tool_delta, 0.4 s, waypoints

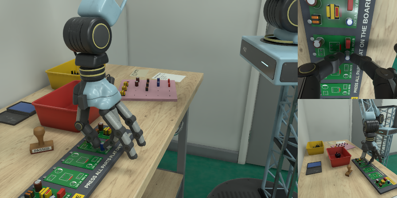R -126 383 624, 5 100 -2, 94 -5 -33, 8, tips 0 -17 176, 30 100 174, 0 14 178, -30 100 174. Camera 431, 0 39 92, 100 0 0

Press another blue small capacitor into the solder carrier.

R500500503500500500492t500510496i500503499m500484493r500502498
